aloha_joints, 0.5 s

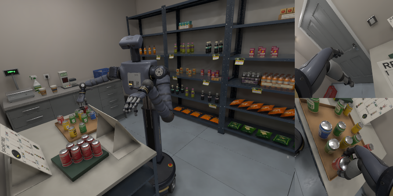R joints 110 138 -114 99 96 -66 -56, 159 -618 97, -17 -5 -98, 95 26 -17, 46, tips 15 16 124, 23 77 126, 6 78 126, -10 40 61, -20 39 55. L joints 22 15 -4 137 7 -86 13, 539 224 327, 57 0 -82, -82 0 -57, 96, tips 15 12 123, 21 -106 124, 4 -106 125, -13 -107 122, -28 -104 102. Torso joints 802. Base. Camera 1188 694 694, -82 -45 -34, -45 89 -9
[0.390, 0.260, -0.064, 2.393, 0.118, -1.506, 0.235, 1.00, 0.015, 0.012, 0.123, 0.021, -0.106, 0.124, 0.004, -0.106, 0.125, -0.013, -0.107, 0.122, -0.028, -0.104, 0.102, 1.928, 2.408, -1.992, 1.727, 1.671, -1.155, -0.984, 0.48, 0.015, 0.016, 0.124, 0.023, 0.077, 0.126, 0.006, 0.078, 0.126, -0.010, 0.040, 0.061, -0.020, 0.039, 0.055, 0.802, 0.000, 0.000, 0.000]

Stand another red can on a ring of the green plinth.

[0.387, 0.260, -0.063, 2.392, 0.118, -1.501, 0.235, 1.00, 0.015, 0.012, 0.123, 0.021, -0.106, 0.124, 0.004, -0.106, 0.125, -0.013, -0.107, 0.122, -0.028, -0.104, 0.102, 1.807, 2.403, -1.702, 1.931, 1.672, -1.258, -0.593, 0.33, 0.017, 0.042, 0.118, 0.022, 0.062, 0.123, 0.005, 0.063, 0.122, -0.010, 0.041, 0.058, -0.021, 0.040, 0.052, 0.803, 0.000, 0.000, 0.000]
